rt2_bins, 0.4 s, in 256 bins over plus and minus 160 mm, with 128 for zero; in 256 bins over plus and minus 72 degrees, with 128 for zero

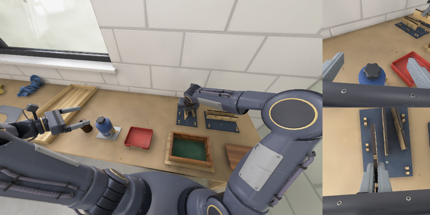R 542 -81 149, 42 -1 -91, -1 -100 0, 5. L 325 448 252, 75 -55 -36, -60 -80 -3, 110. Base. Camera 51 13 671, 67 10 -74, 14 -99 0

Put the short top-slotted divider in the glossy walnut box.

0 41 117 128 128 128 128 255 128 128 128 128 128 128 0 128 128 128
